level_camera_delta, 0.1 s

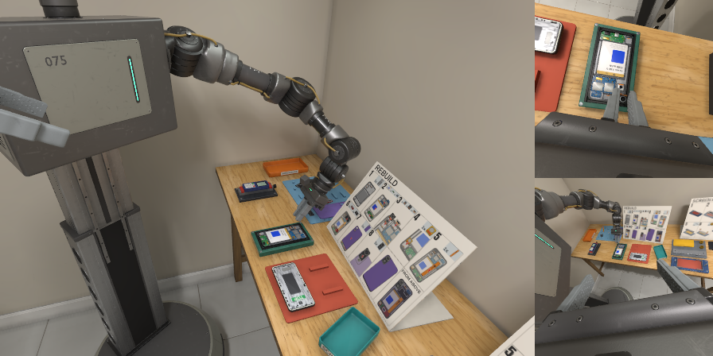R -274 129 354, 60 57 56, 67 3 -74, 110. L 120 646 843, -53 84 -15, -25 1 97, 15. Base. Camera 719, 1 51 86, 100 -2 0

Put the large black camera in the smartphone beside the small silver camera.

R500500500 L497521494501494502495 B500500500
